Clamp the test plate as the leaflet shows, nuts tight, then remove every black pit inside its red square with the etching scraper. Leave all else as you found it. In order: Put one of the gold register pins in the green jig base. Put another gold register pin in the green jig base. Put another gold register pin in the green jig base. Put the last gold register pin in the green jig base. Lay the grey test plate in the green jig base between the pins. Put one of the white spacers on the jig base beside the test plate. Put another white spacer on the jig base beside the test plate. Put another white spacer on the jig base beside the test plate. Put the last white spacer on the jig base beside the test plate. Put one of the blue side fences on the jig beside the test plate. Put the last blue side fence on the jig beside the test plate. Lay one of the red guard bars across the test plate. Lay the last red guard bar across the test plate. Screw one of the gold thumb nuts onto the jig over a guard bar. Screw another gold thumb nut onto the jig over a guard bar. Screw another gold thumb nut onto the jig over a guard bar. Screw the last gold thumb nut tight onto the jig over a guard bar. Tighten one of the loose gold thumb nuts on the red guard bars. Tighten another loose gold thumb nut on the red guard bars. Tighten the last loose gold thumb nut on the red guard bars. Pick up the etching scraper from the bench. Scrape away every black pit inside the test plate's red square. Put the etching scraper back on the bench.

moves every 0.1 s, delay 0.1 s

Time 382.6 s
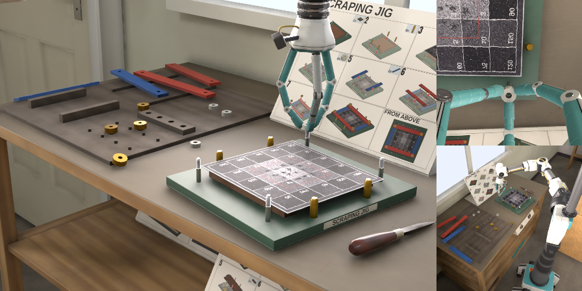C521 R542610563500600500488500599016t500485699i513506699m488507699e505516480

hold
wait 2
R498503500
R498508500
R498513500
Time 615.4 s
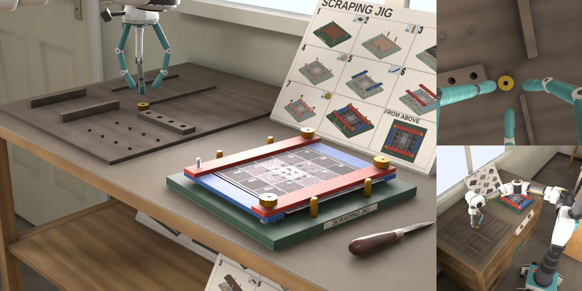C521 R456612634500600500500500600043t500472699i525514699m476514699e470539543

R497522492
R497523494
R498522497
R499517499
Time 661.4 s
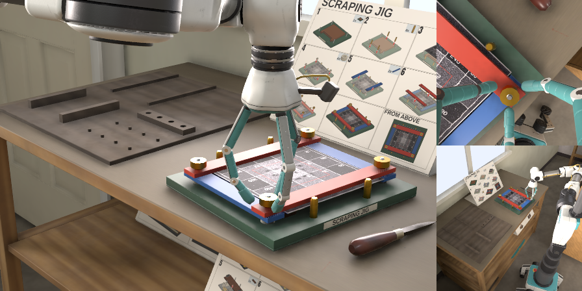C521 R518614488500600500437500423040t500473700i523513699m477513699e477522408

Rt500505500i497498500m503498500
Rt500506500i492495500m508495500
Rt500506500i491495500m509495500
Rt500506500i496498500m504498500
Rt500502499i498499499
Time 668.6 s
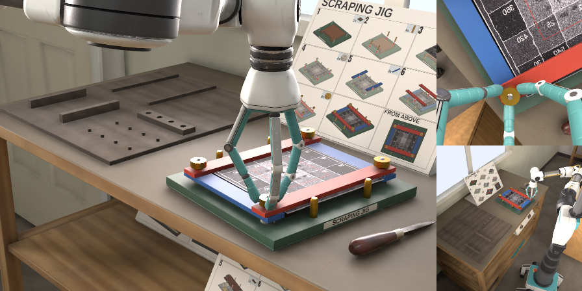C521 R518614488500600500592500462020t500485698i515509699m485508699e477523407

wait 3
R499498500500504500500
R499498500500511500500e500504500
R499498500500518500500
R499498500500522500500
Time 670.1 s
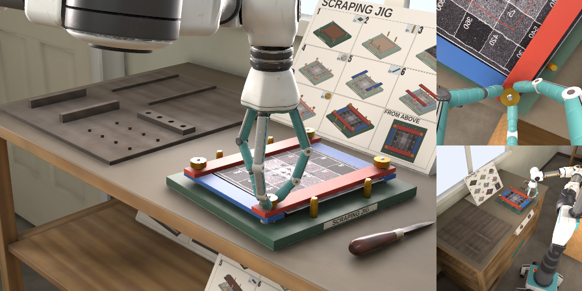C521 R518614488500600500562500421020t500485698i516503698m488513699e477524407

Rt500517494i471499490m519475489
Rt500518493i469499489m520473488
R498498499500502499500i469500489
R498498499500506499500i468501489m519472487
R498498499500512500500i468502489m518471488
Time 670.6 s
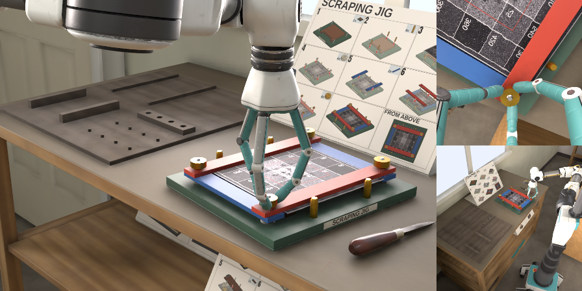C521 R518614488500600500560500420019t500485698i516504698m488512699e477524407

R498498499500517500500
R498498499500519500500i467503489m518470488
R498498498500520500500t501517494i466505489e500503500
R498498498500519500500t501517494i467505489m517469487
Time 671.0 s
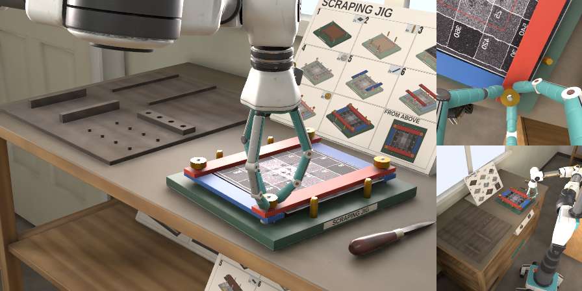C521 R518614489500600500545500411019t500485698i516503698m487512699e477524407

R498498498500514500500
hold
hold
hold
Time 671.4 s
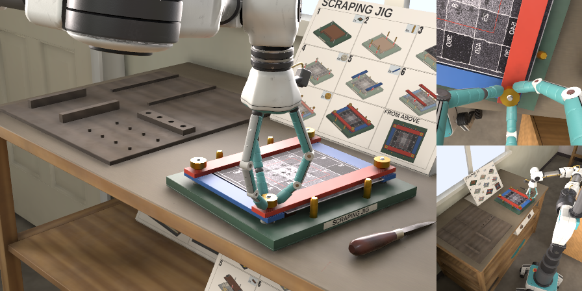C521 R518614489500600500535500406020t500485698i516503698m487512699e477524407

hold
R498498498500508500500
R498498498500515500500
R498498498500521500500
R498498498500521500500
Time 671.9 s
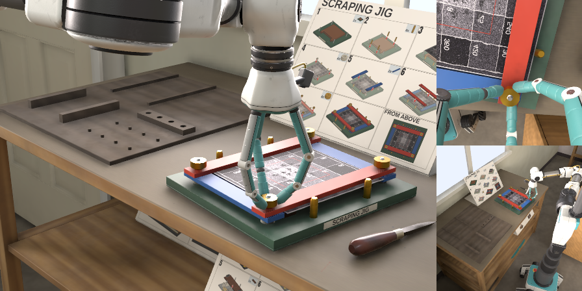C521 R518614489500600500524500403020t500485698i516503698m487512699e477524407

R498498498500516500500
R498498498500510500500
hold
hold
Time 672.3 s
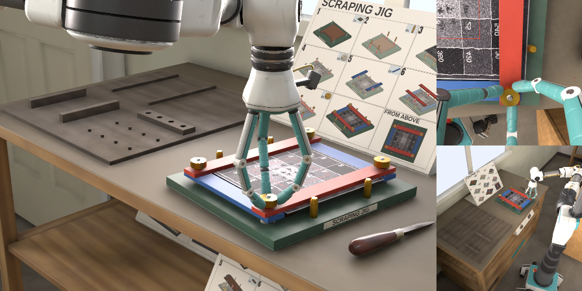C521 R518614488500600500512500401020t500485698i516502698m487513699e477524407

hold
R498498499500500500500
hold
hold
hold
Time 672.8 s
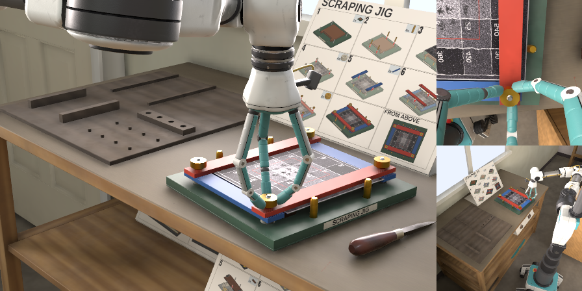C521 R518614489500600500513500401020t500485698i516502698m487513699e477524407

R498498499500502500500t501515495i472505491m516472489
R497498498500503500500t500506498i489500497m507490496
Rt500499500i501500500m499500500
Rt500499500i501501500m498500500
Rt500499500i500503500m497500500
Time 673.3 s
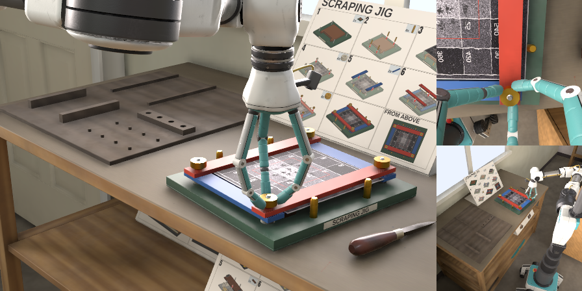C521 R518614488500600500511500401023t500483698i518500698m487514699e477524407

Rt500499500i500503500m497501500
Rt500496500i502505500m496502500
R499497500t500492501i505510501m493501501
R499487500500496500500t500492501i505511501
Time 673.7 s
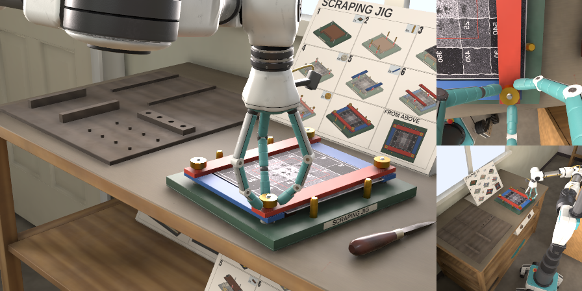C521 R518613488500600500510500401030t500479698i521505698m483515699e477524407

R500477502500489500500t500496501i502507501m496499500
R505475505500475500500i500502500m498499500
R510480509500461499500i499500500
R515489512500450500500
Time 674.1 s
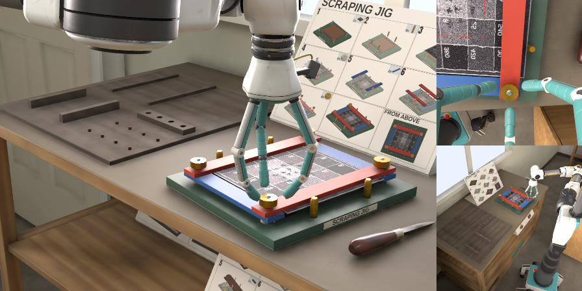C521 R519608489500600500526500403041t500473699i524513699m477514699e477523408

R518494514500445500500
R519497514500444500500
R519498515500444500500e515504518
R519498515500444499500e514506518
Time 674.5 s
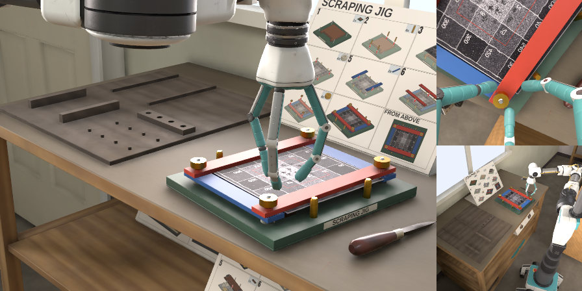C521 R525606493500600500576500435040t500474699i523513699m477514700e482524413

R519498515500443499500
R519498515500443499500
R519498515500443500500
R519498515500444500500
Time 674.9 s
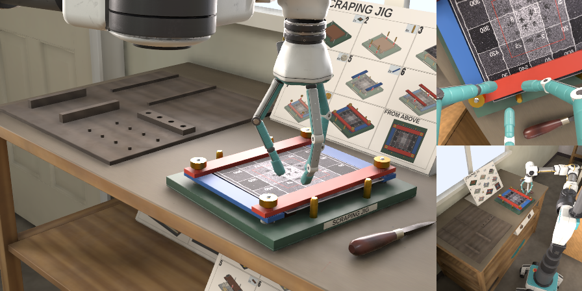C521 R532606498500600500600500492040t500474699i523513699m477514700e486525419

R518499515500444500500
R518499514500444499500
R518498514500443499500
R519498514500443499500
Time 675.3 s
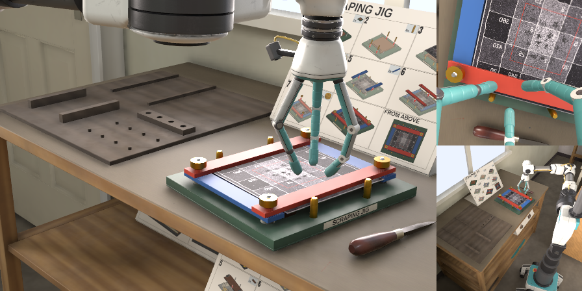C521 R538606503500600500586500552040t500474699i523513699m477514700e490526425

R519498515500443499500
R519499515500444500500
R519499515500444500500
R519498515500444500500
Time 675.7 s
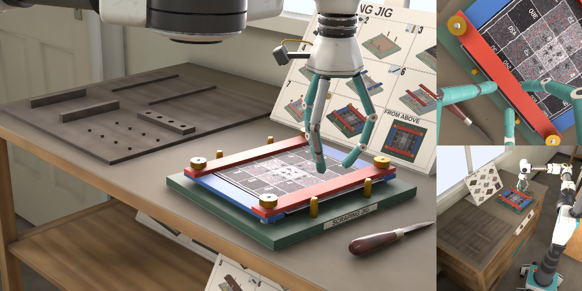C521 R545606508500600500539500592040t500474699i523513699m477514700e493527432

R519498515501444499500e510500522
R519498514501443499500e510500523
R519498514500443499500e509499524
R519498515500443499500
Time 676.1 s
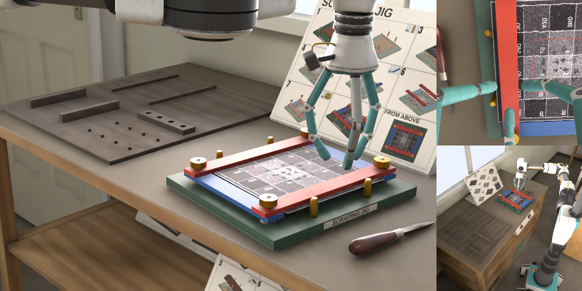C521 R551606512499600500477499597040t500474699i523513699m477514700e496527439

R519498515500444499500
R518498515500444499500
R518498514500444499500
R518498514500443499500
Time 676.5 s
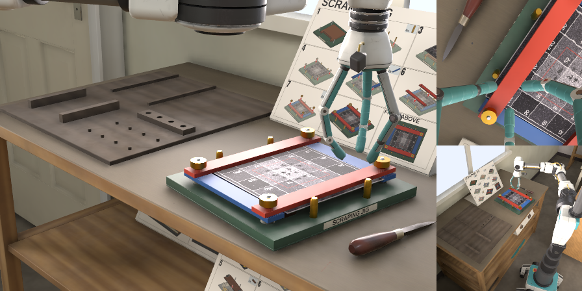C521 R558606517500600500424500565040t500474699i523513699m477514700e499528447

R519499515500443499500
R518499515500443500500e505501530
R518501514500444500500e505500532
R516505513500444499500
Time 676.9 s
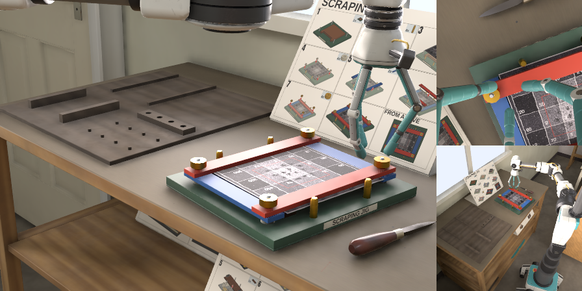C521 R564606522499600500400499508040t500474699i523513699m477514700e501528456

R513510511500447499500
R508517507500461499500
R504519503
R500515500
